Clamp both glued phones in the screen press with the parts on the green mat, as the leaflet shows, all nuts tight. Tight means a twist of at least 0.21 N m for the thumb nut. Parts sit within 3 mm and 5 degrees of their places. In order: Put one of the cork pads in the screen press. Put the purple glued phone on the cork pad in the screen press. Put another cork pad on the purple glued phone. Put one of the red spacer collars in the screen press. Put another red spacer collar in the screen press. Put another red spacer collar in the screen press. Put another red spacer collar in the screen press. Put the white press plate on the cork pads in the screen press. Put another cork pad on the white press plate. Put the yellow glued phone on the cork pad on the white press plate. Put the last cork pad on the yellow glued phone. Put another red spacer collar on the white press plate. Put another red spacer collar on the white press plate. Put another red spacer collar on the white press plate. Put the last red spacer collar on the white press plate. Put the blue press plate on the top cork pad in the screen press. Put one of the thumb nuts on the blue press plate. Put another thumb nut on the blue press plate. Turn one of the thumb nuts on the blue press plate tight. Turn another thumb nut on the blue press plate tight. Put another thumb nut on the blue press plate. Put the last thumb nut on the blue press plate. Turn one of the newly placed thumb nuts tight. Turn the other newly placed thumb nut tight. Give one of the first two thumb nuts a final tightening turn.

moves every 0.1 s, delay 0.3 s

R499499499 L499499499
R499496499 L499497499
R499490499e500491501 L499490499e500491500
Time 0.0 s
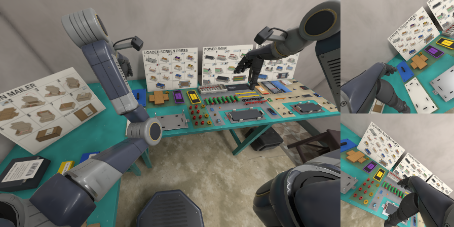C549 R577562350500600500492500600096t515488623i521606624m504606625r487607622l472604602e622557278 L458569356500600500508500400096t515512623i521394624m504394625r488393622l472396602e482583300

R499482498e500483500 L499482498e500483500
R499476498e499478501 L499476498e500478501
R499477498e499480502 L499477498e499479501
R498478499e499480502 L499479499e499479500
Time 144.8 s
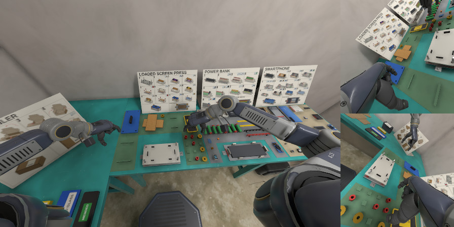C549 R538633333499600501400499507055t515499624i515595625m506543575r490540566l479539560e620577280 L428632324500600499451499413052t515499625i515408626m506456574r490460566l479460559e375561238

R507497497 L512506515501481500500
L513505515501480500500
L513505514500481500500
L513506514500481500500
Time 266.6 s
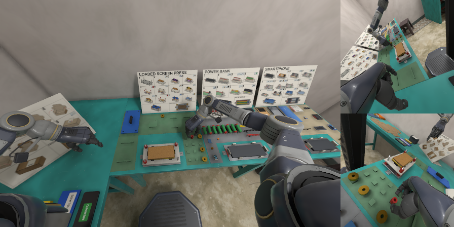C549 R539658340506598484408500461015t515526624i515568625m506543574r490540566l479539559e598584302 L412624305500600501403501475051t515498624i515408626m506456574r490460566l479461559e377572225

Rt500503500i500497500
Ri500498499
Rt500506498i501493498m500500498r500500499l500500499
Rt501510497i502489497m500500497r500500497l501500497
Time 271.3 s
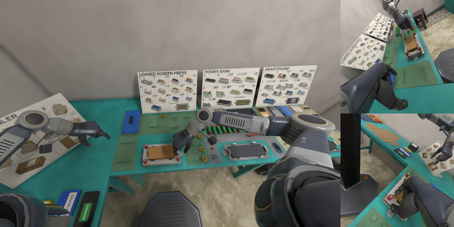C549 R520640307505599487405500468015t515526624i515569625m507543572r490541564l479539559e610575295 L416628317501600500412501452051t515498624i515408626m506456574r490460566l479461559e377575232

R537486525505514501500e516491473 L511511531501481500500
R532488522505513501500e512493477 L511511531500481500500
R527490518504511500500 L511510531501481500500
R520493512503507500500 L510511531501481501500
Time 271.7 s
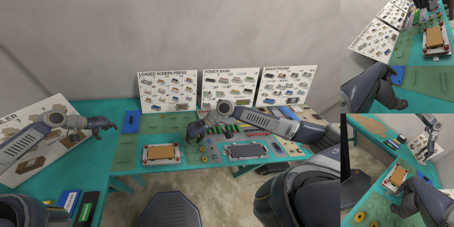C549 R536634319501600493401501490015t515526624i515569625m506543574r490540566l479539559e620570281 L420633331501600500430501429051t515498624i515408626m506456574r490460566l479461559e377575241

R513495508502504500500 L510511531501481501500
R507497504501503500500 L510511531501481500500
R503498502 L510511531500481500500
R501499500 L510511531500481500500e515506534
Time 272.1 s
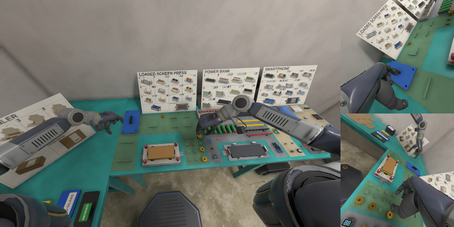C549 R548629327500600499400500506016t515526624i515569625m506544574r490540566l479538559e625568272 L425639345501600500453500412051t515498624i515408626m506456574r490460566l479461559e378573253

L510511530501481500500e517508532
L509510528501482501500
L508509526500484501500
L507507520500488500500
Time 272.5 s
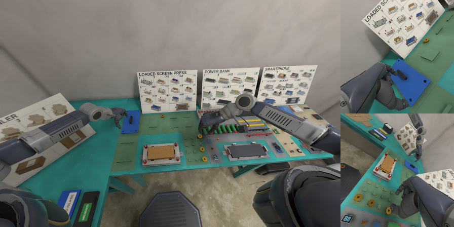C549 R550628329500600500400500509016t515526624i515569625m506544574r490540566l479539559e625568271 L429644359501600500480500402051t515498624i515408626m506456574r490460566l479461559e384575268

L505504513501492500500
R500499499 L502502507501495501500
L500500503501497501500
hold
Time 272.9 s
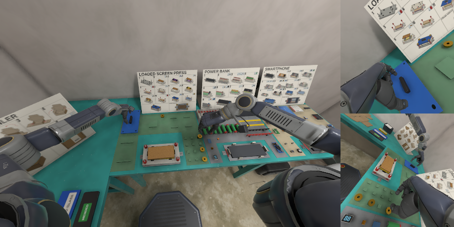C549 R550628329500600500400500508016t515526624i515569625m506544574r490540566l479539559e625568271 L433648370501600500503500400051t515498624i515408626m506456574r490460566l479461559e391579279

hold
L500500499
hold
hold
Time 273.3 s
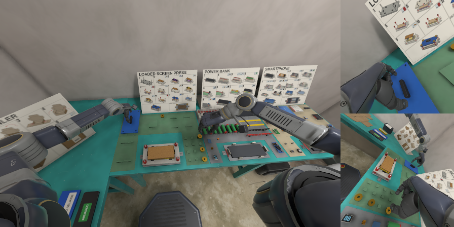C549 R550628329500600500400500508016t515526624i515569625m506544574r490540566l479539559e625568271 L434649373500600501508501400051t515498624i515408626m506456574r490460566l479461559e393580281

hold
hold
R499500499 L499499499
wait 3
Lt500501500i500499500
Lt500503501i500496500
Lt500508500i500491499
Lt500511499i500489498
Lt500510498i500491498
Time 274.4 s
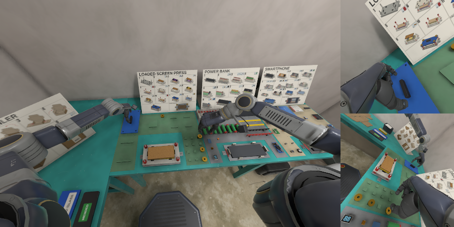C549 R550629329500600500400500508016t515526624i515569625m506544574r490540566l479539559e625568271 L433649373500600501508501400052t515499624i515407626m506456574r490460566l479461559e393581281

hold
hold
hold
hold
